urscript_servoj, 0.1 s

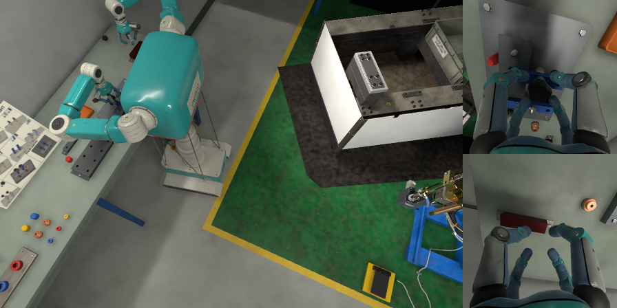R joints 61 87 -56 126 96 -87 9, 356 -351 140, -1 0 -100, 71 70 -1, 40, tips 0 -27 123, 27 0 123, 0 27 123, -26 0 123. L joints 78 25 -68 109 -98 95 142, 343 20 98, -1 -1 -100, 71 71 -1, 46, tips 0 29 123, 30 0 123, 0 -30 123, -29 0 123. Torso joints 458. Base. Camera -459 717 1298, 9 -39 -92, -98 -20 -1
servoj([1.0675, 1.5221, -0.9804, 2.2077, 1.6698, -1.5103, 0.1630]) # right
rq_move(175) # right
set_thumb([0.000, -0.027, 0.123]) # right
set_index([0.027, 0.000, 0.123]) # right
set_middle([0.000, 0.027, 0.123]) # right
set_ring([-0.026, 0.000, 0.123]) # right
servoj([1.3581, 0.4397, -1.1848, 1.9088, -1.7184, 1.6661, 2.4846]) # left
rq_move(163) # left
set_thumb([0.000, 0.029, 0.123]) # left
set_index([0.030, 0.000, 0.123]) # left
set_middle([0.000, -0.030, 0.123]) # left
set_ring([-0.029, 0.000, 0.123]) # left
set_torso([0.458])
set_base([0.000, 0.000, 0.0000])

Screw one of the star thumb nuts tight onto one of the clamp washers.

rq_move(174) # right
set_thumb([0.000, -0.026, 0.123]) # right
set_index([0.026, 0.000, 0.123]) # right
set_middle([0.000, 0.026, 0.123]) # right
servoj([1.3440, 0.4350, -1.1728, 1.9136, -1.7320, 1.6803, 2.7803]) # left
rq_move(200) # left
set_thumb([0.000, 0.021, 0.122]) # left
set_index([0.019, 0.000, 0.121]) # left
set_middle([0.000, -0.019, 0.121]) # left
set_ring([-0.019, 0.000, 0.121]) # left
